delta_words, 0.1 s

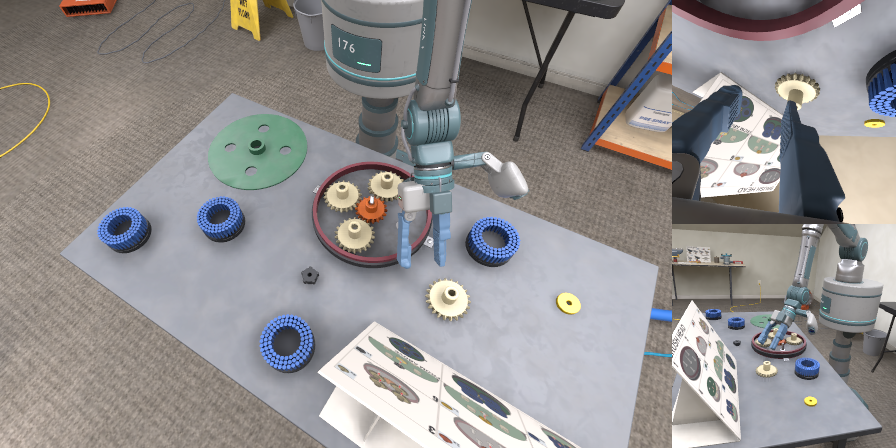R 158 607 282, 9 75 -65, 99 0 14, 51. Base. Camera 694, -4 86 51, 100 5 0

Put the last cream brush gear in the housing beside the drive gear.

R right 36 down 1 near 23 ccw 1 B500500500
